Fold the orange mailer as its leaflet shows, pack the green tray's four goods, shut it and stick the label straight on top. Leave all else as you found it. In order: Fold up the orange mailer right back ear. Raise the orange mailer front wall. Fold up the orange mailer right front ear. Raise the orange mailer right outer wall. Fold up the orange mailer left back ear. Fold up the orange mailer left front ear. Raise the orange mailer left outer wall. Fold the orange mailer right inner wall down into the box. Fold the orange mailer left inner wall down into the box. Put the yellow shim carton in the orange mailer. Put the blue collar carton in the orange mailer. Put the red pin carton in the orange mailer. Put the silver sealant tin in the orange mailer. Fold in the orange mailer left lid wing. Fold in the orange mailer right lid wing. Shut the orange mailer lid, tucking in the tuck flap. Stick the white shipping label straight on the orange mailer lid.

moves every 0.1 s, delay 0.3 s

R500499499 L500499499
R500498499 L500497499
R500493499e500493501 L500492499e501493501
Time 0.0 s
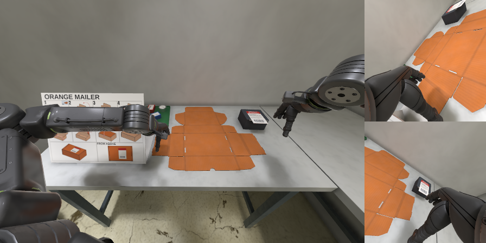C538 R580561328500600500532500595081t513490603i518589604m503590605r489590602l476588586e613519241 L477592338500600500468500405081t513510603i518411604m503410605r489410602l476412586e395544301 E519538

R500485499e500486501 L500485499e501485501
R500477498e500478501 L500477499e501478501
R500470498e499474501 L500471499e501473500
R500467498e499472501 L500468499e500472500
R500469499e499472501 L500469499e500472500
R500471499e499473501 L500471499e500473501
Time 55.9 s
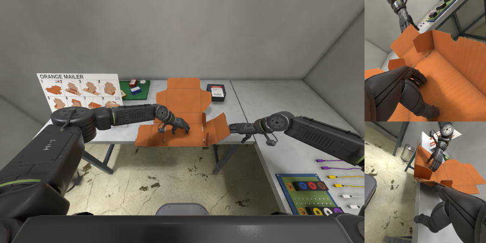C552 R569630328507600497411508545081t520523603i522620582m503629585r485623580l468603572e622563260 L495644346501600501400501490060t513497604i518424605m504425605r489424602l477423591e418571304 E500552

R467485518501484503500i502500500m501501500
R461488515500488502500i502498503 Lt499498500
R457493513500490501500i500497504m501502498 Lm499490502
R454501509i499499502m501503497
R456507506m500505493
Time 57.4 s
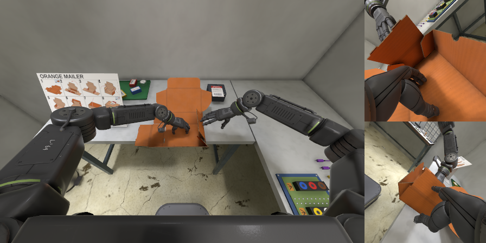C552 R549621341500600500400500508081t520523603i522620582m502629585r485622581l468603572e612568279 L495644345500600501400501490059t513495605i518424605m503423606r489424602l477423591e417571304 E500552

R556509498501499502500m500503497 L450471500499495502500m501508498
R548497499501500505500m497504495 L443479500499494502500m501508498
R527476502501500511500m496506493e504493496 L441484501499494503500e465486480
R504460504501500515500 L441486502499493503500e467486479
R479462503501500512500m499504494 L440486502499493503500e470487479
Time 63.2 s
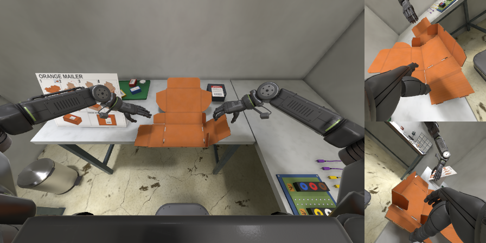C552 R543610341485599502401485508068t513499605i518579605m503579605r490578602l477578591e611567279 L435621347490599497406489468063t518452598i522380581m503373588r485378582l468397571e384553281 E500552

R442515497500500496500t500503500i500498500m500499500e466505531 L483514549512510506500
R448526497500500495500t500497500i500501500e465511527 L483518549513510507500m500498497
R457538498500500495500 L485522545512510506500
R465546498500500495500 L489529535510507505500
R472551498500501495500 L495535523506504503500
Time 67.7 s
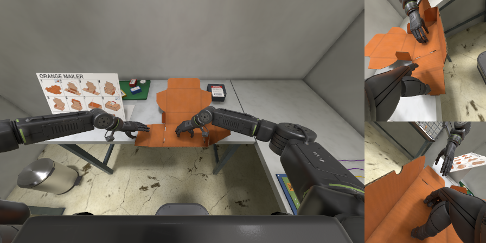C552 R502644340499600501400499509060t513503605i518575606m503575605r490576602l477576591e583582297 L431637328487599492417485446064t518452598i522379581m504371586r485379582l467397572e376554267 E500552

Rt501505500i500500501m500503500 L518513442
Rt500499500i500502500 L532518451
Rt500496500i500503500m500503500 L536518463
Rt500494500i500504500 L527512479
Rt500493500i500505500
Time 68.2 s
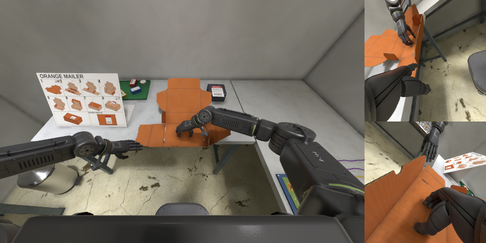C552 R502644340500600501400500509043t513514604i517569605m503571605r490576602l477576591e583582298 L430640304487599492419485443064t518452598i522379581m504371586r485379582l467397572e371555252 E500552

Rm500501500
Rt500492500
Rt500492501i500506500m500502500
hold
Rt500493501
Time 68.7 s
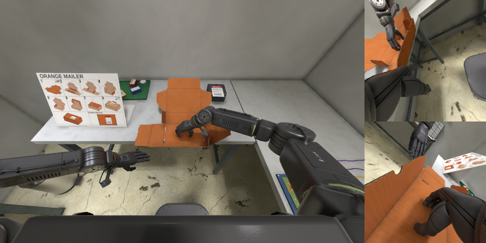C552 R502644340499600500400499509046t513513604i517568605m503574605r490576602l477577591e583582297 L439645295487599491419485443064t518452598i522379581m504371586r485379582l467397572e372558254 E500552

hold
L501501501
Rt500493500
hold
hold
L519500502e506503519
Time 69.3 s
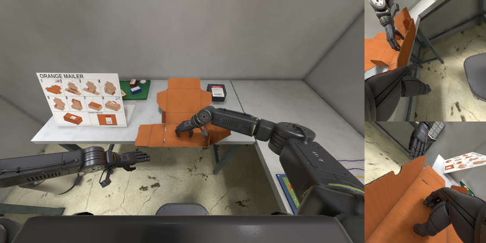C552 R502644340500600500400500509049t512511604i517571605m503575605r490576602l477577591e583582298 L439645295487599491419485443064t518452598i522379581m504371586r485379582l467397572e372558255 E500552

L535499506
L533495517500502500500
L517490527500505500500
L499486534500508500500
L489484537500510500500
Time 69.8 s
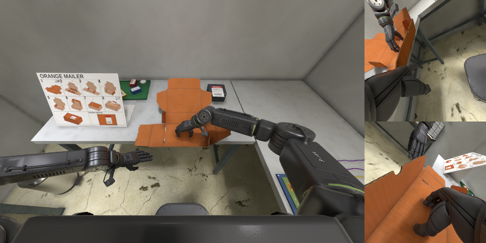C552 R502644340500600501400500509049t512511604i517571605m503575605r490576602l477577591e583582298 L445645296487599491419484443064t518452598i522379581m504371586r485379582l467397572e375559263 E500552

L487483539501511500500
L489483541501513500500l498499499
L497485542500515500500r500499499l498499499
L505487543500517500500r499498497l500500499
L518490539500520500500m500500499r498497496l501500500e523494537
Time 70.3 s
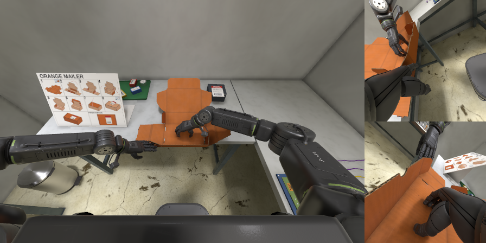C552 R502644340500600501400500509049t513511604i517572605m503575605r490576602l477577591e583582298 L445640309486599492413484453064t518452598i522379581m504371586r485379583l468397572e377555268 E500552

L528493533501522500500m498497495r499499498
L535497523501523500500m498495492r500500501l501500500
L537502513500522500500m497494491
L536508499500517500500m498494493
L532513489500511500500i501500499m500499500
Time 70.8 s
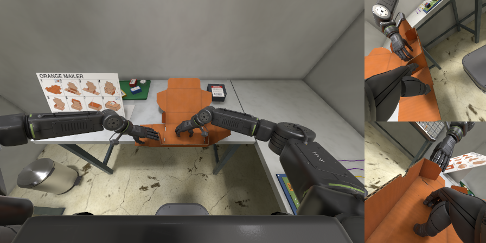C552 R502644340500600500400500509049t513511604i517571605m503575605r490576602l477577591e583582297 L449635327484599497403484480063t518452598i522379581m504372586r484377580l467396571e387552284 E500552

L522511487i502499498m501503505
Lm502505507
Li503498498
L502501498
Li502500501
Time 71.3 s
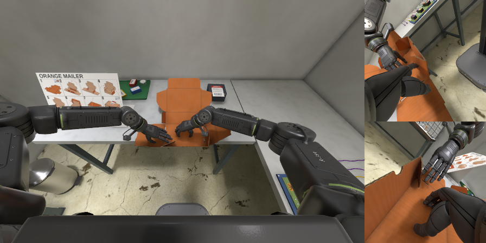C552 R502644340500600500400500509049t513511604i517572605m503575605r490576602l477577591e583582297 L461638327484599500401484499065t518452598i522380582m502368581r485378582l468397571e393555291 E500552

L499499501i500501502
L488493507500498500500i499502503
L476488511500494500500i498503503e487492488
L468487508500487500500i498500500
L465491500501482500500i498497495
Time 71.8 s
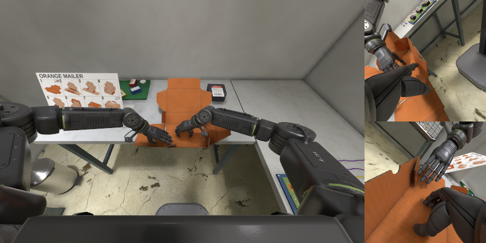C552 R502644340500600500400500509049t513511604i517572605m503575605r490576602l477577591e583582297 L461638326484599500401484499064t518452598i524379581m504371586r485378582l468397571e393555290 E500552

L465496484501478499500i500499498
L464501469501477498500i501500500
L465503459501477497500
L465505454501477497500
L465505454501476497500
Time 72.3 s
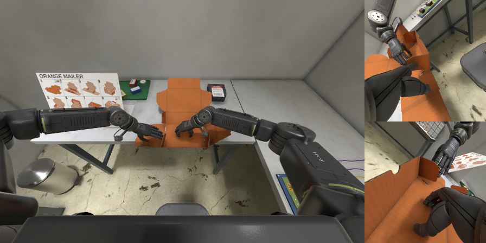C552 R502644340500600500400500509049t513512604i517572605m503575605r490576602l477577591e583582297 L449635327485599498403485481064t518452598i521379580m504371586r485378582l468397571e385552282 E500552

L466507455501477497500
L470517460501479498500
L475529467500483498500
L484545479500489499500
L493555492
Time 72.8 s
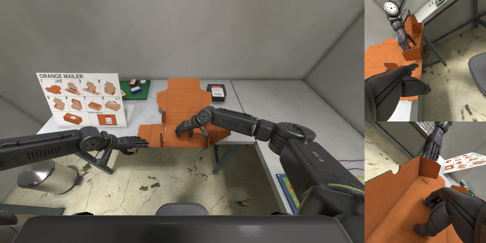C552 R502644340500600500400500509049t513511604i517572605m503575605r490576602l477577591e583582298 L433638307491600495417490446064t518452598i522379581m504371586r485378582l468397571e371554251 E500552

L502551511
L507536527e514520540
L507511533
L506491530
L504486520
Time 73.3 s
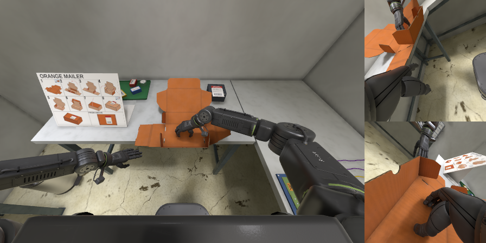C552 R502644340500600501400500509049t512511604i517572605m503575605r490576602l477577591e583582298 L427655302493600494424491435064t518452598i522379581m504371586r485378582l468397571e372558254 E500552

L503490510
Lr500497495
Lr499495493
Lr499495493
Lr498495493
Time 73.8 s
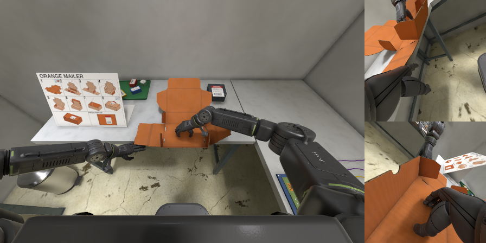C552 R502644340500600501400500509049t513511604i517572605m503575605r490576602l477577591e583582298 L429655312493600495424491436064t518452598i522379581m504371586r485378582l468397571e375559263 E500552

Lr498496493
L499492503r497496493e498499495
L495479508499500501500r496496493e496496490
L492466513r494496493
L492458517498499502500r491497493l498500500
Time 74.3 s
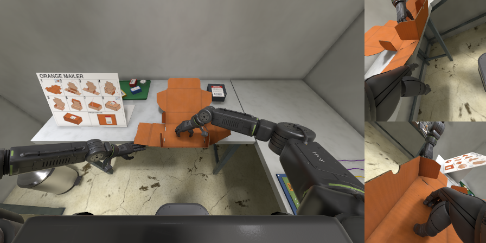C552 R502644340500600501400500509049t513511604i517572605m503575605r490576602l477577591e583582298 L429655312493600495424491436064t518452598i522379581m504371586r486374577l468397571e375559263 E500552

L494456522499502501500r486498494l499500500
L498458523500508500500r500505507
L503461525501514498500m500500499r505506510
L509463526502518497500i500500499r507505509
L513467526502520496500i500499498
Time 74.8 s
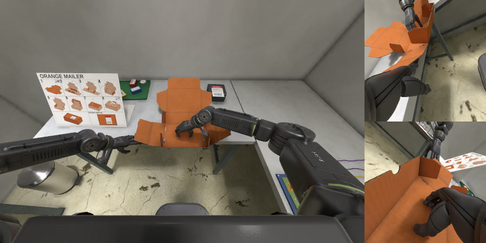C552 R502644340500600500400500509049t512511604i517572605m503575605r490576602l477577591e583582298 L426641318491599493423489437063t518452598i523380582m504371586r477372572l467397571e373555259 E500552

L516472525502521496500i500498497
L519476523502522495500i500498496r501501501
L521480523502522495500i501497497m500500501
L525482521502520495500i501497497e515498530
L531483519501517496500i500499500
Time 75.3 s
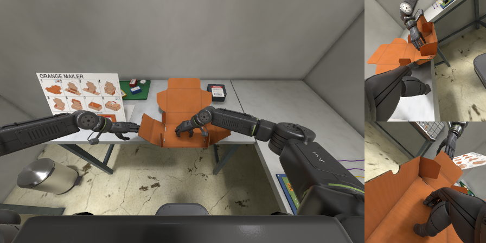C552 R502644340500600500400500509049t512511604i517571605m503575605r490576602l477577591e583582297 L430628329494600497409494460063t518452598i522380581m504371585r484378582l467397571e376553266 E500552

L537486516501514498500
L542490514500511499500i499501502m500499498
L545496511500508499500m499497496
L546504507i500501501m499496494
L539507503m498495494
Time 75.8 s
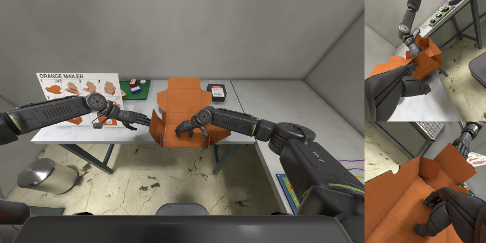C552 R502644340500600500400500509049t513511604i517571605m503575605r490576602l477577591e583582297 L440621336499600500401499484064t518452598i523378580m504373587r485378582l467397571e381553276 E500552

L525506500m498496495
Lm498498498
Lm499500501
L490498500m500503504e497497497
L469496500m502505506e488497486
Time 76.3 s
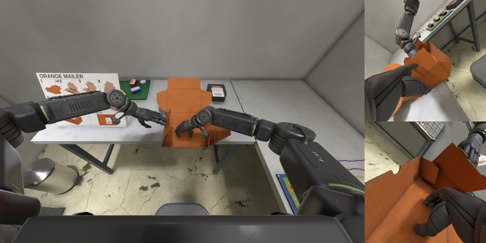C552 R502644340500600500400500509049t513511604i517572605m503575605r490576602l477577591e583582297 L456621339500600500400500491065t518452598i522379581m503369583r485378582l467397571e388554286 E500552

L450496500m503507508e482498478
L440498500m504506506e481501475
L437504500m503503502e484501478
L438512501500500501500m502498496e488505482
L441513501500500500500m499495494e491506485
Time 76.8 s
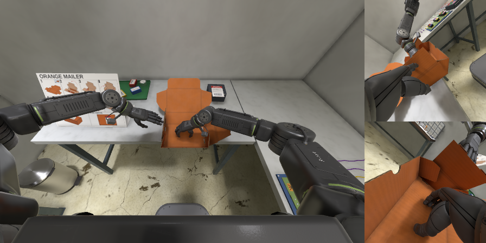C552 R502644340500600500400500509049t513511604i517572605m503575605r490576602l477577591e583582297 L446621339501600500400501491062t518452598i522379581m504374590r485378582l467397571e384554280 E500552

L446505501501500497500m498495495
L461487501501500492500m497497498
L484466503501500487500
L509459503501500486500
L530469502
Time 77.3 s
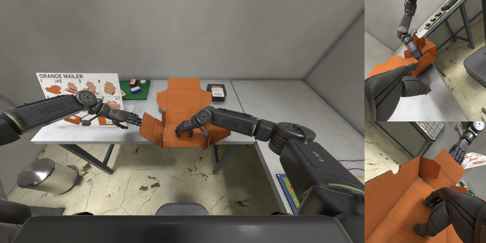C552 R502644340500600500400500509049t513511604i517572605m503575605r490576602l477577591e583582297 L423624340502600500400502491063t518452598i522379581m505372586r485378582l467397571e380555274 E500552

L543482501
L550490501e506496511
L551493500e508496514
L551493499e509497515
L542494499e508498513
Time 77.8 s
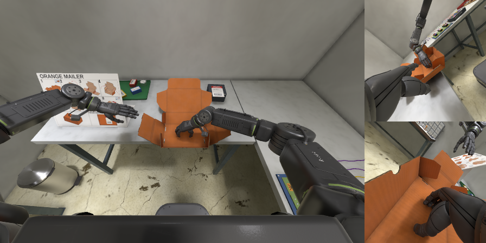C552 R502644340500600500400500509049t512511604i517571605m503575605r490576602l477577591e583582297 L426612341517599502402517491064t518452598i522379581m503371586r485378582l467397571e379555272 E500552

L526497499e505498508
L512499499
L504499500
hold
hold
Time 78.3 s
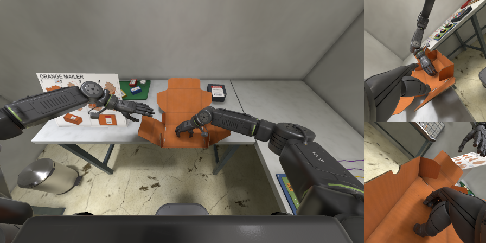C552 R502644340500600500400500509049t513511604i517572605m503575605r490576602l477577591e583582297 L444610341517599501402517491064t518452598i522379581m503371586r485378582l467397571e381553277 E500552

hold
hold
hold
L502500500
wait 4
Lt499504502i500504505m500502502r500501501
Lt499520508i499513513m501511510r501517512l502506506
Lt500540508i498521517m501525516r503560516l507534516
Lt495549504i498526518m502530516r506582488l513563501
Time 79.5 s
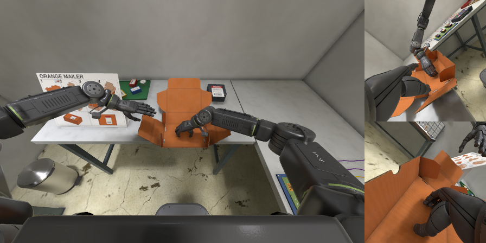C552 R502644340500600500400500509049t513511604i517571605m503575605r490576602l477577591e583582297 L445610341517599502402517491064t518452598i523380582m503372586r485379582l467397571e382553277 E500552

Lt496541498i498520511m501527510r506566460l512561475
Lt495525496i499512506m501516504r504530459l504536466
Lm500508501l504510475
Lr500500494l503501492
L502499501t500497501i500503501m500504500l502500496
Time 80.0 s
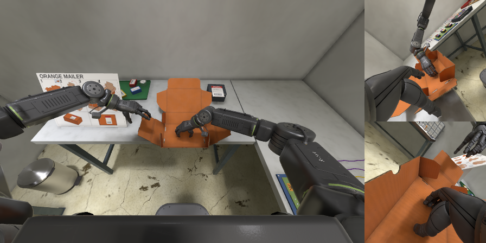C552 R502644340500600500400500509049t513511604i517571605m503575605r490576602l477577591e583582297 L445610341517599502402517491081t514507605i520411604m505408605r492466562l479467560e382553277 E500552

L507500507500501501500t500495501i500505501m500505500
L513500514500502503500m500505500
L517501519500503505500t500494500i500504500m500505500
L519500521499503505500t500495500i500504500m500505500
L519500522499502505500t500495500i500504500m500505500
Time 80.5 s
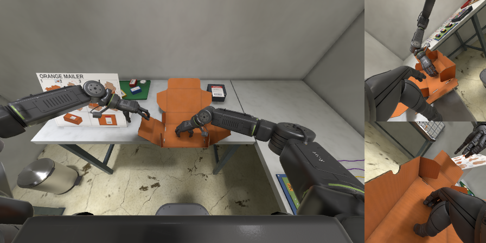C552 R502644340500600501400500509049t512511604i517571605m503575605r490576602l477577591e583582297 L447610343516599501402516492078t513506604i520416606m505415605r492466556l482467550e383553280 E500552

L520500522499502505500t500495500i500504500m500505500
L520501522500502505500t500495500i500504500m500505500
L519501522500503505500t500495500i500504500m500505500
L519501522500503505500t500495500i500504500m500505500e528495523
L519501521500502505500t500495500i500504500m500505500e529497523
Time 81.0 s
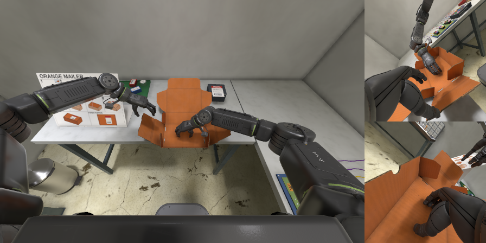C552 R502644340500600500400500509049t513511604i517572605m503575605r490576602l477577591e583582297 L454610352509600499400509495063t513498604i520422606m505422605r492466556l482467550e393553291 E500552

L520502520500502505500t500495500i500504500m500505500e531498523
L520505519500502505500t500495500i500504500m500505500
L520509517t500496500i500504500m500505500
L521512514t500496500i500504500m500505500
L521514513t500496500i500504500m500505500
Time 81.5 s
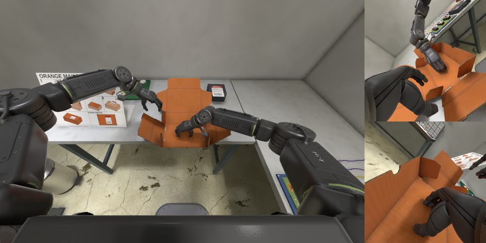C552 R502644340500600500400500509049t513511604i517572605m503575605r490576602l477577591e583582297 L461611360503600498400503499050t513492604i519428606m505429605r492466556l482467550e402552298 E500552

L520516511t500496500i500505500m500505500
L514519506498500500500t500496500i500505500m500505500
L508521501495500500500t500496500i500505500m500505500
L503522498493500500500t500496500i500506500m500505500
L501522497493500501500t500496500i500506500m500505500
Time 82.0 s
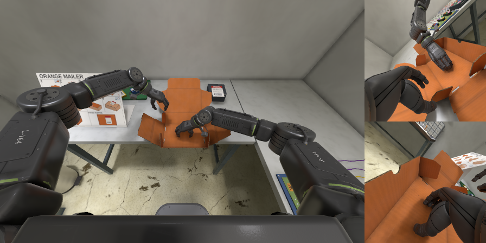C552 R502644340500600500400500509049t513511604i517572605m503575605r490576602l477577591e583582297 L469617366500600498400500500036t513485604i519435606m505437605r492466556l482467550e415556305 E500552

L500522497493500501500t500496500i500506500m500505500
L501521497493500500500t500496500i500506500m500505500
L501515497495500500500t500496500i500506500m500505500
L501508498t500496500i500506500m500505500
Lt500495500i500506500m500505500
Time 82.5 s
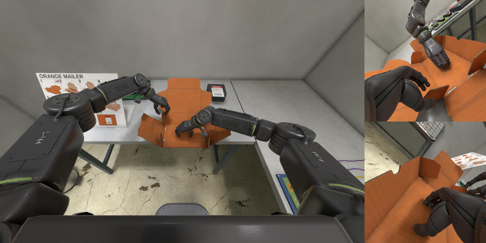C552 R502644340500600500400500509049t513511604i517572605m503575605r490576602l477577591e583582297 L469626365500599488400500500024t513480605i519443606m505444605r492466556l482467550e421561307 E500552

Lt500495500i500506500m500505500
Lt500495500i500507500m500505500
Lt500495500i500507500m500505500
Lt500495500m500505500
Lt500495500m500504500
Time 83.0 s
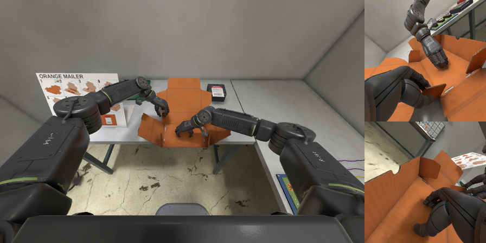C552 R502644340500600500400500509049t513511604i517572605m503575605r490576602l477577591e583582297 L470629364500599485400500500007t513473605i520453606m505453606r492466556l482467550e424564307 E500552

Lt500496499i500504499m500502499
L500500498t501488496i499506498m500505497r500500498l500500499
L500500492504500500500t502481491i497509496m499508494l500500498e483494495
L500500484508500500500t502479490i497510495m499510494r500500497l501500498e468489491
L500501477511500500500t503479491i497511495l501500498
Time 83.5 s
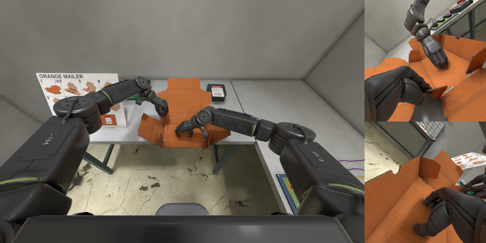C552 R502644340500600500400500509049t513511604i517572605m503575605r490576602l477577591e583582297 L470629364500599485400500500000t513470605i520459605m505456606r492466556l482467550e424564307 E500552

L500503474512500500500r500500498l501500498
L500506474512500500500r500500498
L501509475512500500500t504478491m499509496r500500498l500500498
L501511476512500500500
L501512478511500499500r500500498l500500498
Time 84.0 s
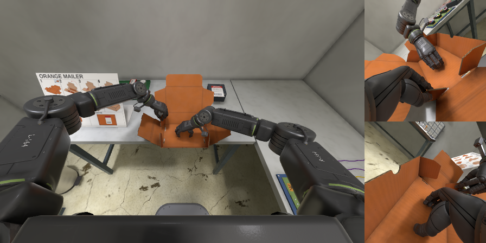C552 R502644340500600500400500509049t513511604i517572605m503576605r490576602l477577591e583582297 L470629358500600498400500500000t512469604i522460605m505457604r492466552l483467547e412560303 E500552

L500510484507500499500
hold
L500503496501500500500t506478491r500499498l500499499
hold
Lt507478491i494510496l500499499
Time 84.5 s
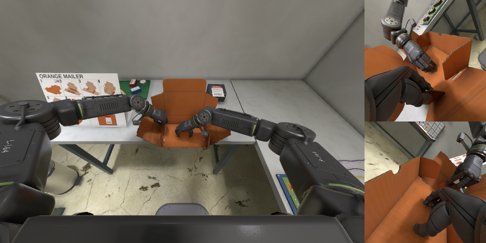C552 R502644340500600500400500509049t513511604i517572605m503576605r490576602l477577591e583582297 L470633350500599514400500500000t511469604i522461605m504457604r492466550l482467545e401559297 E500552

L500501499
Li494511495r499499499l500499499
hold
hold
Rt500491501i500504501m500501501r500501500 L503501500499494500500t510467482i495514492m500513492r500499500
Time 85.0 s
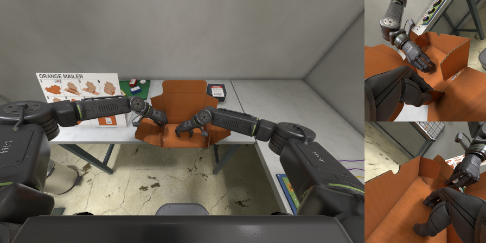C552 R502644340500600500400500509049t513512604i517572605m503576605r490576602l477577591e583582297 L470633350500599515400501500000t511470604i521462604m504458604r492465548l482466543e401559296 E500552

R503503499t500487501i500508501m500505501r500505501l499505498 L505501500499489500500t511460473i493519489m500518489
R503485498t500483501i500511501m500509501r500509501l500507497 L505500500499490500500t511459472i493520488m499518488
R504464498t500484499i500512500m500510500r500509500l500507497
R509445498499503500500i500509499l500506497 Li492521487
R518438496498506500500
R528440493496509500500
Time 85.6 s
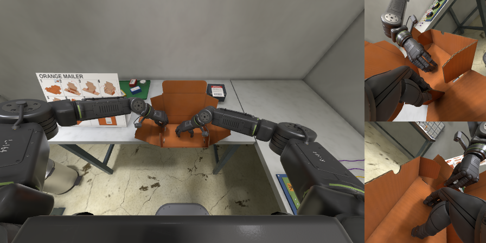C552 R502643339500600500400500509066t513501605i517578607m503580606r490581603l477580590e583581297 L471633349499599514400501491000t511468604i520461605m505458604r491464547l482465543e401558297 E500552

R536443492495512501500e534471487
R542448491494514502500e538470481
R547453491493516502500e538474475 Le502497503
R554463492491517504500e539479469
R560474493489519505500 Lt512460472r500500499
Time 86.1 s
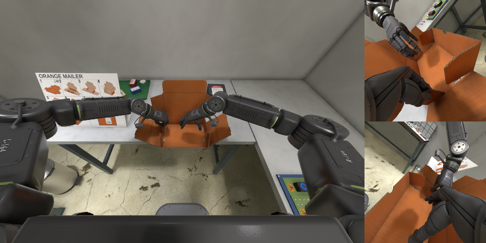C552 R510620338499600497402500518080t513493604i517585606m503586605r490587602l477585587e594570294 L471633349499599514401501490000t511468604i520461605m505458604r492464547l482465543e401557296 E500552

R565485493487520507500
R568491494487521507500
R569495494487521507500
R568496493487521508500
R563500491486521508500
